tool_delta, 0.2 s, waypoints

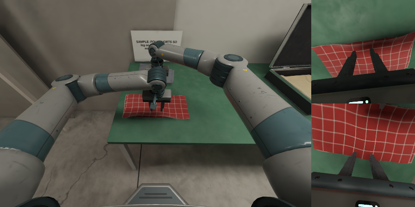R 7 527 575, 0 100 -7, -100 0 2, 45. L 5 527 419, 0 97 22, -100 0 2, 45. Base. Head 0 49. Camera 588, 0 75 66, 100 0 0

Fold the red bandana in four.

R500500504500500500503 L501500504 B500500500
